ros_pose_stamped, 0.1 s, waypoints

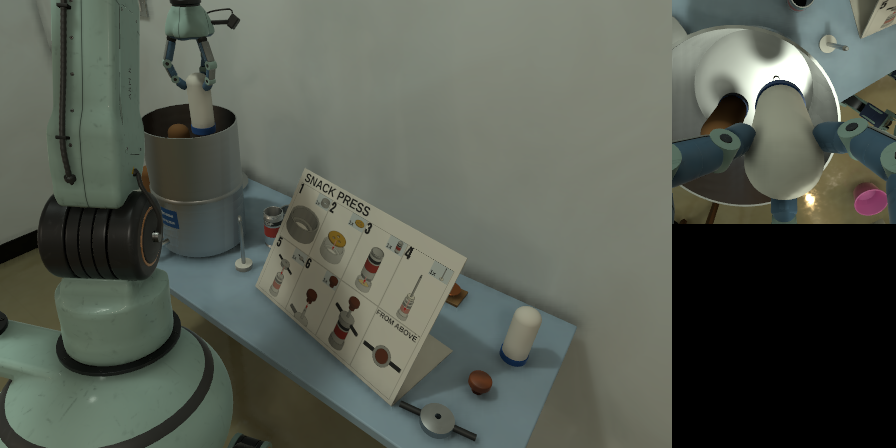R 444 103 423, -3 -4 -100, -100 -5 3, 41, tips 0 -28 146, 25 14 146, -25 15 146. Base. Camera -447 -391 727, 81 16 -56, 22 -97 4
pose: {position: {x: 0.4438, y: 0.1034, z: 0.4234}, orientation: {x: 0.723, y: -0.690, z: 0.004, w: 0.026}}
gripper: {position: 0.0415}
thumb: {thumb_x: 0.0000, thumb_y: -0.0284, thumb_z: 0.1458}
index: {index_x: 0.0252, index_y: 0.0143, index_z: 0.1461}
middle: {middle_x: -0.0249, middle_y: 0.0145, middle_z: 0.1463}
base: {forward: 0.0000, left: 0.0000, turn_left: 0.000}

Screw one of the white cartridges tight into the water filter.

pose: {position: {x: 0.4425, y: 0.1088, z: 0.3311}, orientation: {x: 0.738, y: -0.674, z: 0.003, w: 0.022}}
gripper: {position: 0.0269}
thumb: {thumb_x: 0.0000, thumb_y: 0.0001, thumb_z: 0.1313}
index: {index_x: -0.0080, index_y: -0.0063, index_z: 0.1241}
middle: {middle_x: 0.0091, middle_y: -0.0063, middle_z: 0.1233}
base: {forward: -0.0003, left: -0.0006, turn_left: 0.000}
